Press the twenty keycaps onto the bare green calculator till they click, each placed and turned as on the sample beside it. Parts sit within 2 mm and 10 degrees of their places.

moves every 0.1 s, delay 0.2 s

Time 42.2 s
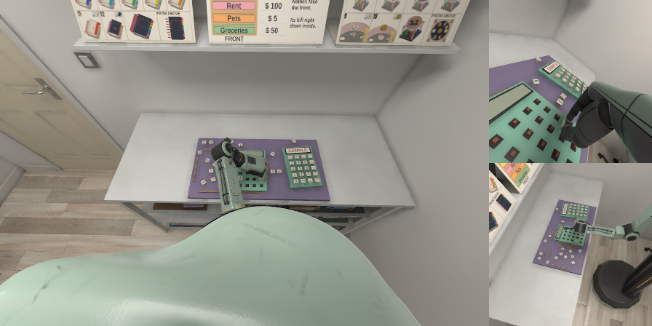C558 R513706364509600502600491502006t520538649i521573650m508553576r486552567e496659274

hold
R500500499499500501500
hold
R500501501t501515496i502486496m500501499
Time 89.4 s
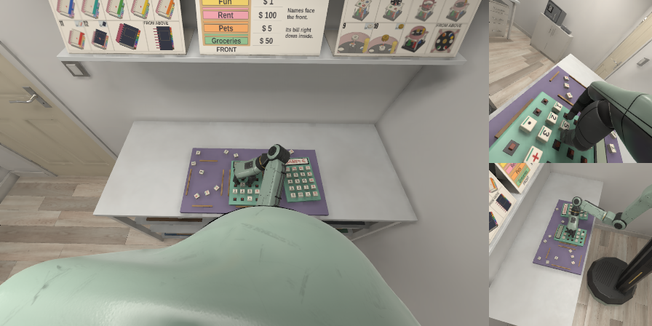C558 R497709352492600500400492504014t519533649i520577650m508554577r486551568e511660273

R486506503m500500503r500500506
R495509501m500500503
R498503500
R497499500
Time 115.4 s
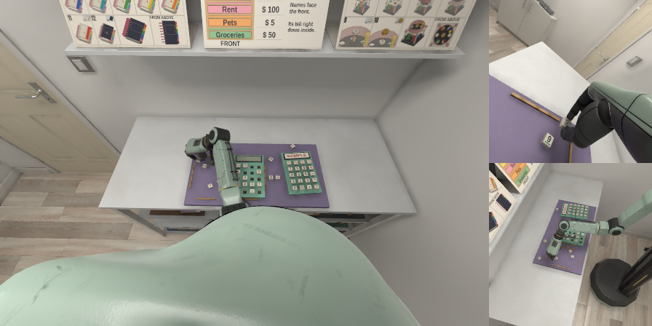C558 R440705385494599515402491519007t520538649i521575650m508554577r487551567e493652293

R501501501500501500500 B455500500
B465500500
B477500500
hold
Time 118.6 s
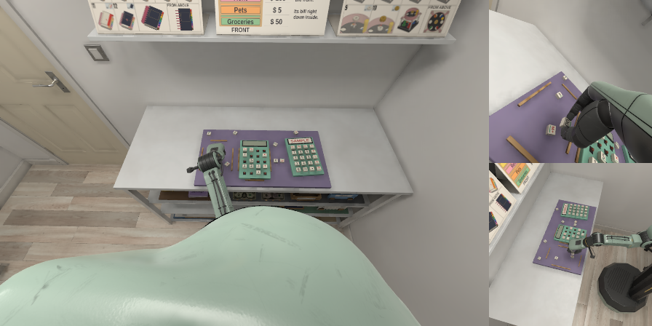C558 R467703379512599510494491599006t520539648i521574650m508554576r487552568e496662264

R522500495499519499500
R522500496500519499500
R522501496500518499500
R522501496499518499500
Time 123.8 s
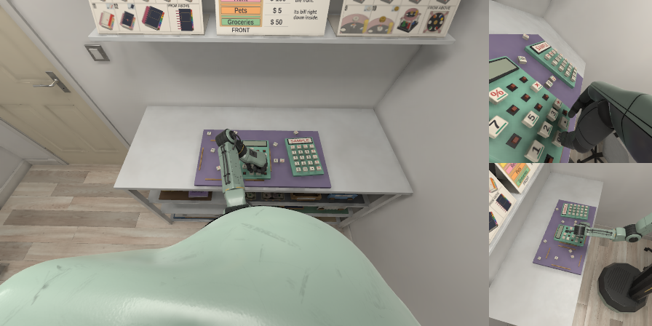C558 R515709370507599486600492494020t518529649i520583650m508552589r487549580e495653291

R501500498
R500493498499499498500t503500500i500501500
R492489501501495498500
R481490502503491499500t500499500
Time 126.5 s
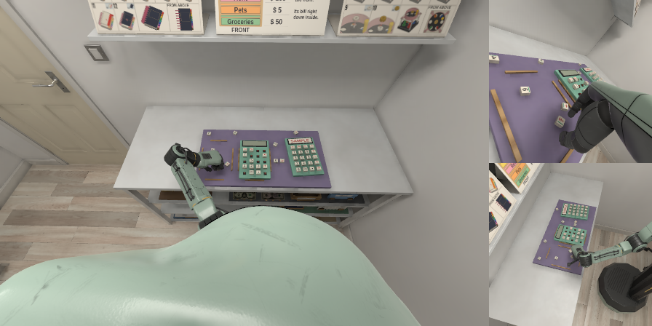C558 R461710375508600504589491544020t520529649i520584650m508553589r487549580e478653284

R508514510t500501500i500498500
R504514505t500502500i500497500
R502512501t499505501i500495501
R500508499t499509500i500495500
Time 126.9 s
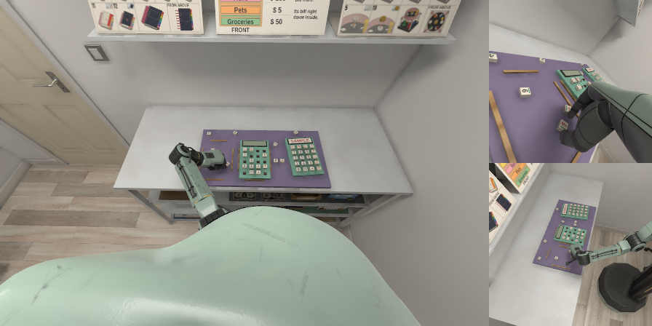C558 R464715379508600504589491545016t520532648i520581650m508553589r487549580e478652286

Rt500504500i501494500
Rt500505500i500494500
Rt501503499i501495499
Rt501510497i501490497m500500497r500500497
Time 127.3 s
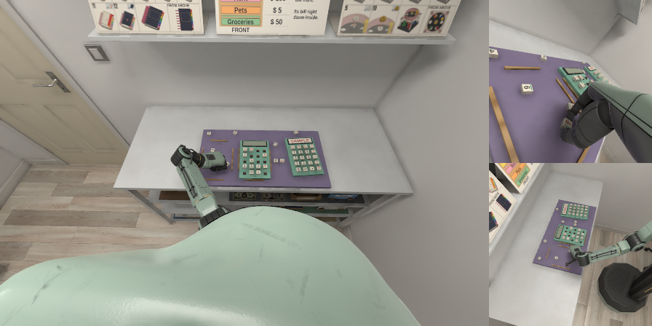C558 R464718379508600504589491545009t519537649i521576650m508553589r487549580e478652287

R501498500t502515495i502487495m500500496r500500496
R501491500
R500479500t502515496i502487496m500500496r500500497
R501471500500499500500m500500496r500500497
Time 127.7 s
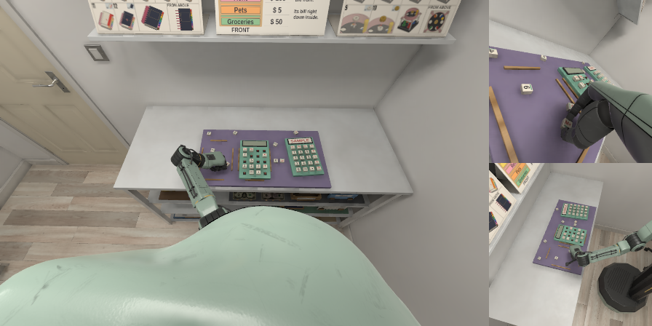C558 R465718379508600504589491545007t519537648i521573650m508553587r487549577e478652286

R504474502500492500500r500500497
R508482504500486500500m500500496r500501497
R516489507500484500500m500500496r500501497
R524494511500483500500
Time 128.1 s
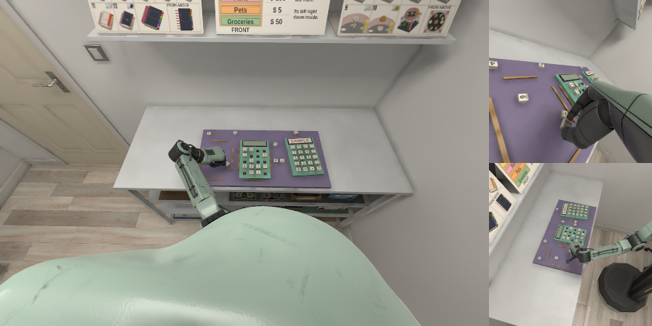C558 R465707380507600505587491549006t520538648i521574650m508553583r487549573e480653284

R533497515500483500500m500500497r500501497
R540498519500483500500
R544499521501483500500m500501497r500501498
R545499522501483500500r500501498
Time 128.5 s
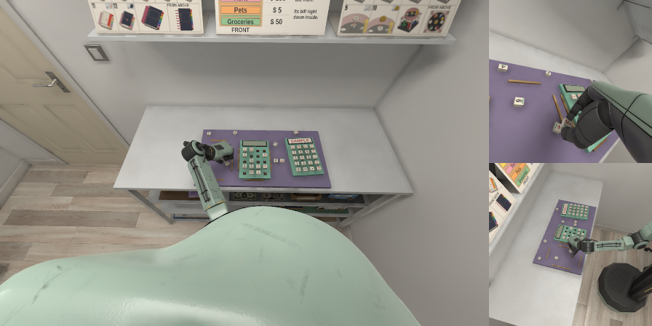C558 R475704384506600505571492570006t520538648i521574650m508553578r487550570e488657279

R546500521501483500500
R546501522501483500500
R544502521501483500500
R542502521501484500500
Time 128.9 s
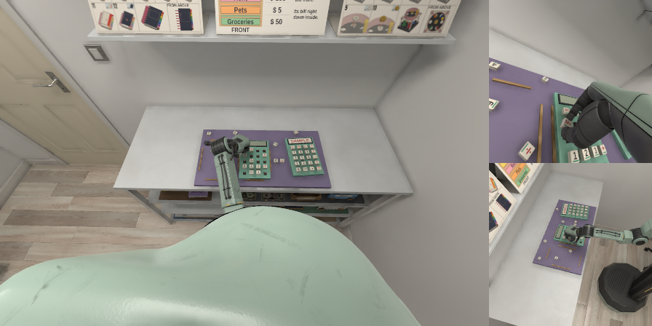C558 R495703394504600507550492586007t520538648i521574650m508554576r487551567e497658278

R536503517501484500500
R528503514501483500500
R519508509501483500500
R511510505501485500500
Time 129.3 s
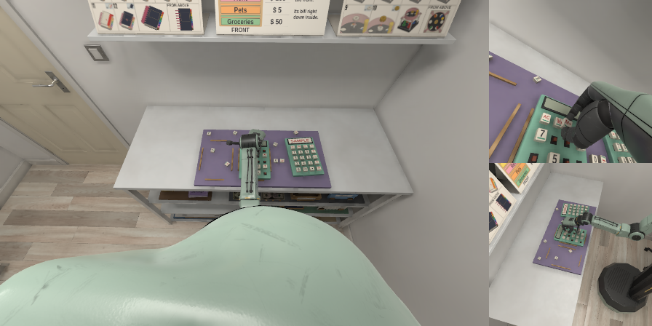C558 R513704403503600507527492596007t520538648i521574650m508554576r487551567e504657282

R505507502501491501500
R501502500500497501500
hold
R500500500
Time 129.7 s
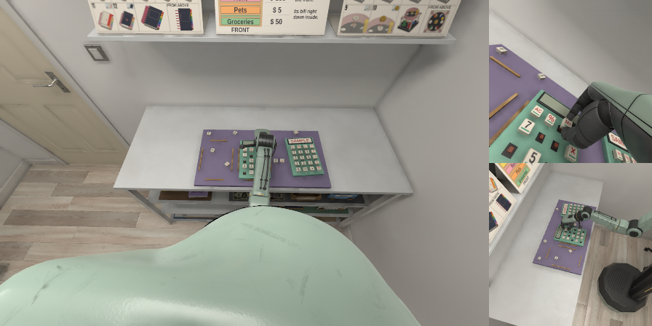C558 R518708405501600509506491599007t520538648i521574650m508554576r487551567e509655285

R500501500
R500505500501500500500
R500508500
R500509500
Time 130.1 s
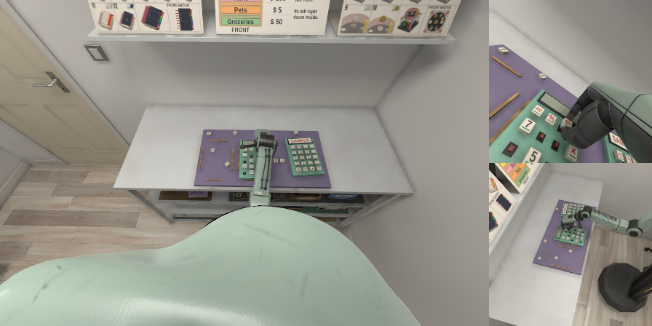C558 R518708405500600508506492599007t520538648i521574650m508554576r487551567e509655285

R500507500t501510497i502489497
R500504500t500503499i500496499
Rt500499500i500501500
R500500499
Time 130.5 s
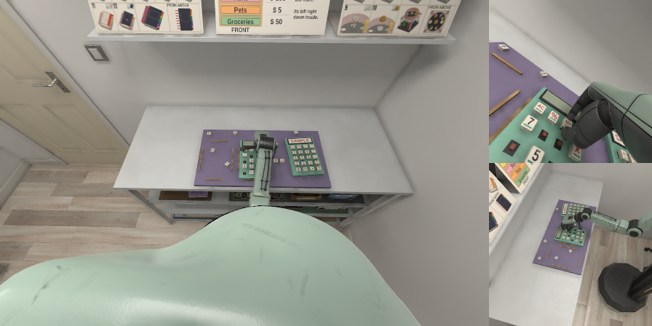C558 R518711405500600509506491599007t520538648i521574650m508554576r487551567e509656285

R500499499i500501500
R500498499t500499500i500501500
R500496499t500497500i499503500
R500491501t500492500i499507499m500499503r500499504
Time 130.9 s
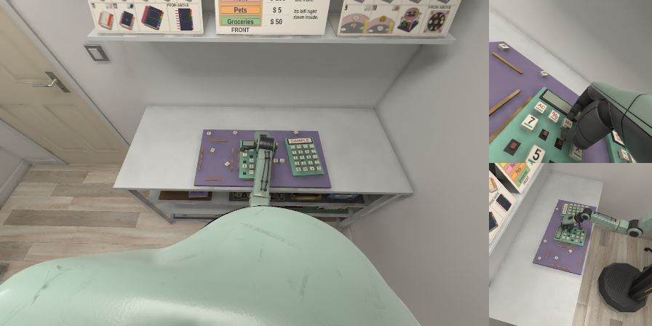C558 R518711405500600509506491599009t519536648i521576650m508554576r487551567e509656285

R501487505t500494500m500499505r500497507
R503491514m500499510r500497508
R504499521i500501500r500499507
R503506516r500500505
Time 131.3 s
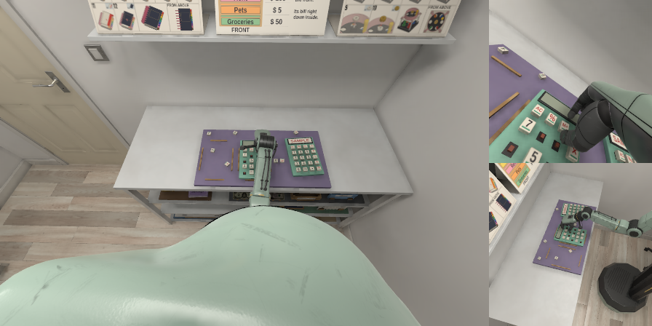C558 R518708406500600509506491599018t519530648i520581650m508553578r487550571e509655285

R501509506m500500503r500500504
R500503501m500500503
R500499501
R500502503m500500503
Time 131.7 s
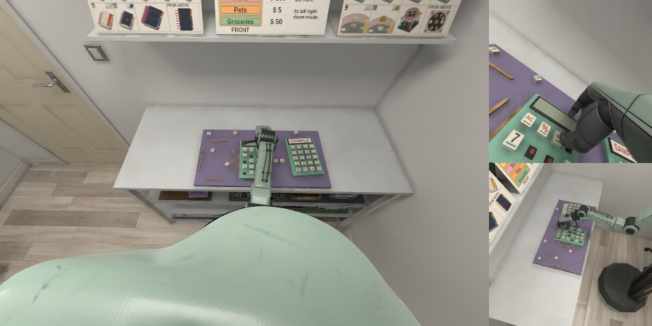C558 R520709412500600509506491599020t519529648i520583650m508553586r487548578e510652292

R500507502
R500508499
hold
hold
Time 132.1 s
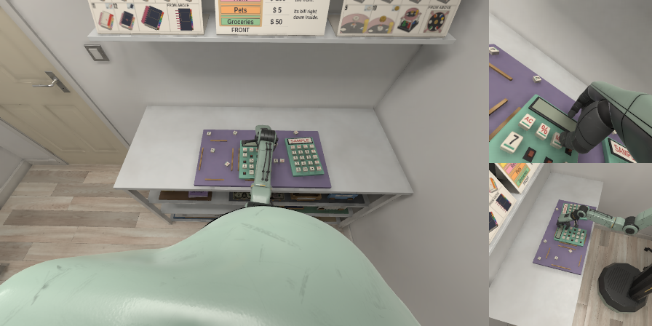C558 R520709413500600509506491599020t519528648i520583650m508552589r487548579e510652293

Rt501500501
R500506500
R500500500
R501493499t501499501i500501501
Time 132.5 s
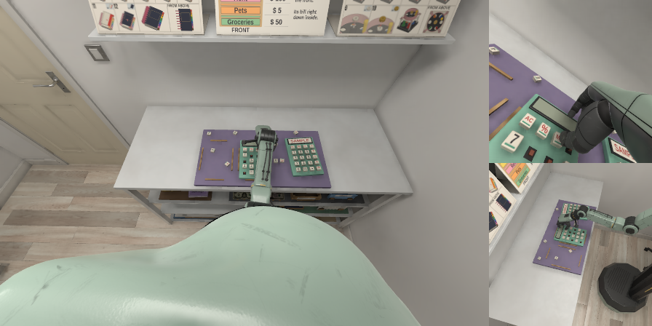C558 R520709413500600509506491599019t519529648i520583650m508552590r487548579e510652293

R504489496i500501500
R509490490t500499500
R518494480500499500500
R527497471500498500500
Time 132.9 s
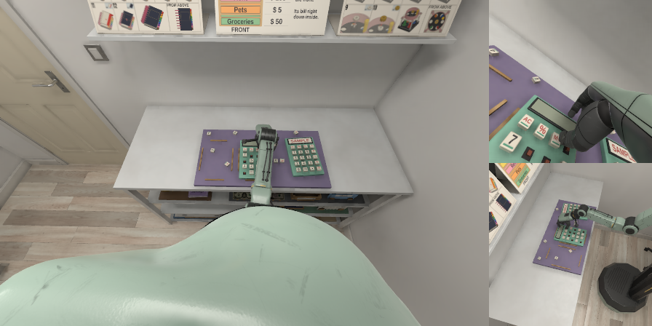C558 R520706412500600509506491599020t520529649i520584650m508552590r487548579e510652291

R532499467
R533501466500499500500
R532504467499499500500
R529508470499499500500
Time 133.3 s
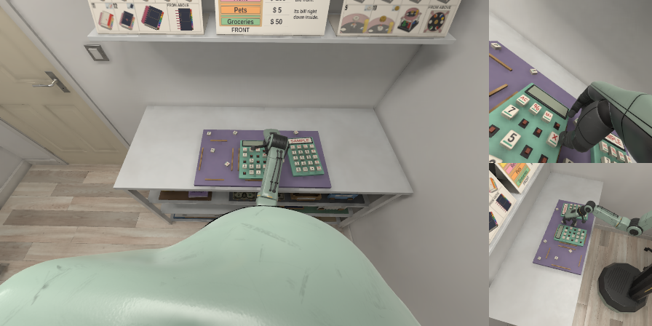C558 R531704401500600510504490599020t520529649i520584650m508552590r487548579e513656282

R521513478
R513516487500499500500
R505511494
R502504498
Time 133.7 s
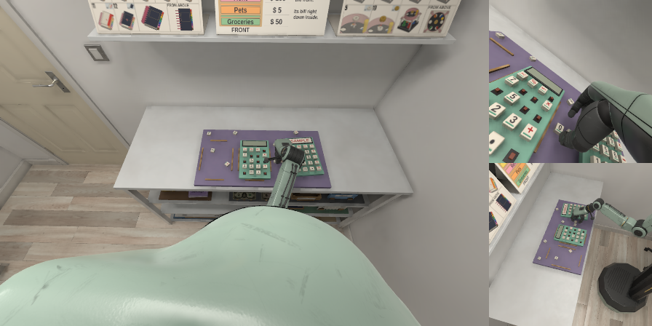C558 R543708388500600510502490600020t520529649i520584650m508552590r487548579e515659273

hold
hold
R495505508499500500500
R492510515t499501499
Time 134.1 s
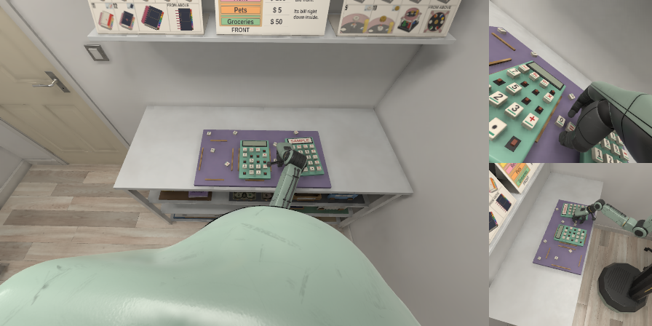C558 R545711386500600510502490600020t520529649i520584650m508552590r487548579e515659272

R495514513499500500500t500503499i500499500m500500499
R498515506t500508498i500496499m500500497r500500498
R500511502t500503500i500499500m499500500r500500501
R500508499t500505501i500496501r500500501
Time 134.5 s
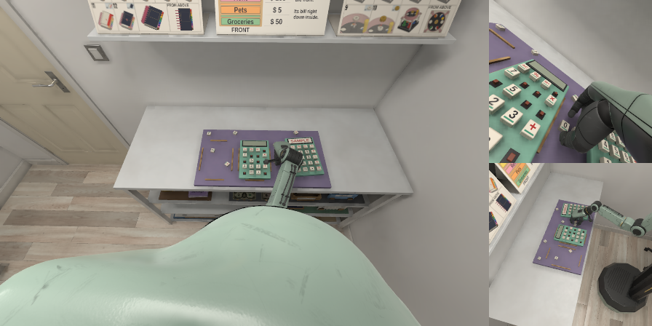C558 R543716391500600508502492600018t520530648i520583650m508552590r487548579e515658276

R500504499t499505501i500494501
Rt500503500i501490500
Rt500505500i501495500
Rt500502500i500499500
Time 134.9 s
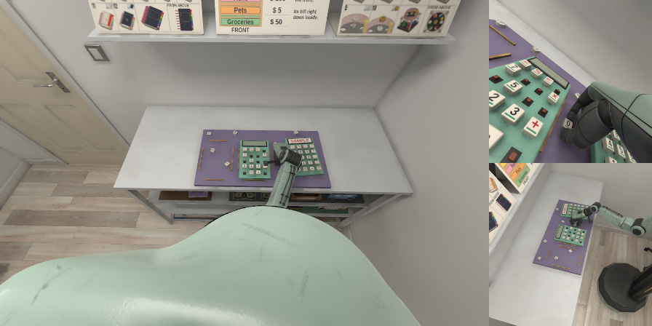C558 R543718391500600508502492600011t520535649i521578650m507552590r487548580e516658277

R500497500t500508498i500495498m500500499r500500498
R500491500t501514496i501489496m501500496r500500496
R500480500t501516495i502485495
R499471500i502486496m500500496r500500496
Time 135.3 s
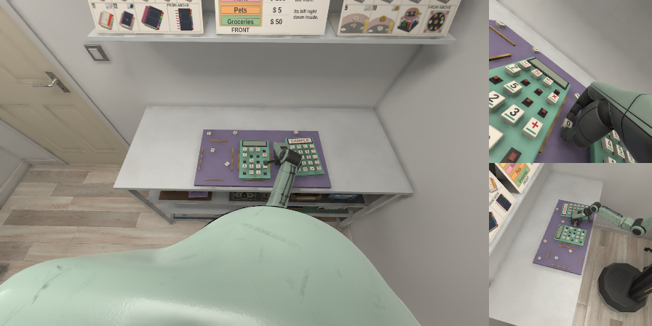C558 R542717391500600508502492600007t519537649i521574650m507552589r487548579e515658276

R495473497m500500496r500500497
R488481494500501500500t502514496m500500496r500500497
R478489489m500500496r500500497
R467495484500501500500
